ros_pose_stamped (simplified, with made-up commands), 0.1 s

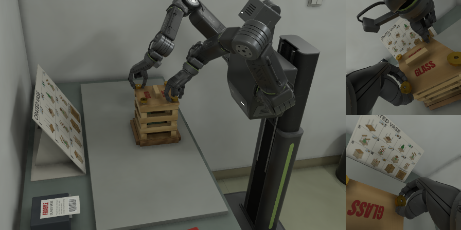R 524 -103 1052, -2 2 -100, 92 -38 -3, 19, tips 11 24 104, 20 56 105, 5 55 105, -8 34 48, -18 35 43. L 404 19 1056, -1 -1 -100, -98 -19 1, 32, tips 13 -17 105, 20 -61 105, 6 -62 106, -9 -34 55, -18 -33 49. Base. Camera 770 1274 1788, -24 -82 -53, -97 25 5
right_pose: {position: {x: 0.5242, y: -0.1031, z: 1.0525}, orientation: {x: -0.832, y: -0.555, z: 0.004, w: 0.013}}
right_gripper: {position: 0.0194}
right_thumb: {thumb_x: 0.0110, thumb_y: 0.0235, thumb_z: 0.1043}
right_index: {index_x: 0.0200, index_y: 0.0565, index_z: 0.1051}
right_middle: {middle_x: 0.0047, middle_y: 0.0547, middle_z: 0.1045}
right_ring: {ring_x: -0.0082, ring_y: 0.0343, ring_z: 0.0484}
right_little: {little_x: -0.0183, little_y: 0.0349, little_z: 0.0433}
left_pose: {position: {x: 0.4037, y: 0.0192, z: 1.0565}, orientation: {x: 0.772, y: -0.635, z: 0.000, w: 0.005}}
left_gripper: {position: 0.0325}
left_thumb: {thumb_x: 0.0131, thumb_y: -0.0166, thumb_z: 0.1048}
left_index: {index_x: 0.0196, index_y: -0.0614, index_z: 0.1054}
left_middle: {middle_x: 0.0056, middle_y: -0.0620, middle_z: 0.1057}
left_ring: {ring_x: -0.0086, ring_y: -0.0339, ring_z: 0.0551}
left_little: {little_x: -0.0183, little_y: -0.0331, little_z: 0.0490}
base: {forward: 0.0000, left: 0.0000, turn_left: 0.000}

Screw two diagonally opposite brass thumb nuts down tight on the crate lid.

right_pose: {position: {x: 0.5249, y: -0.1024, z: 1.0519}, orientation: {x: -0.923, y: -0.386, z: 0.001, w: 0.000}}
right_gripper: {position: 0.0048}
right_thumb: {thumb_x: 0.0145, thumb_y: 0.0352, thumb_z: 0.1013}
right_index: {index_x: 0.0191, index_y: 0.0516, index_z: 0.1042}
right_middle: {middle_x: 0.0046, middle_y: 0.0507, middle_z: 0.1034}
right_ring: {ring_x: -0.0082, ring_y: 0.0349, ring_z: 0.0479}
right_little: {little_x: -0.0180, little_y: 0.0348, little_z: 0.0435}
left_pose: {position: {x: 0.4036, y: 0.0203, z: 1.0544}, orientation: {x: 0.793, y: -0.609, z: -0.002, w: -0.001}}
left_gripper: {position: 0.0326}
left_thumb: {thumb_x: 0.0136, thumb_y: -0.0171, thumb_z: 0.1047}
left_index: {index_x: 0.0196, index_y: -0.0613, index_z: 0.1054}
left_ring: {ring_x: -0.0086, ring_y: -0.0339, ring_z: 0.0548}
left_little: {little_x: -0.0181, little_y: -0.0332, little_z: 0.0491}
base: {forward: 0.0001, left: 0.0001, turn_left: 0.000}
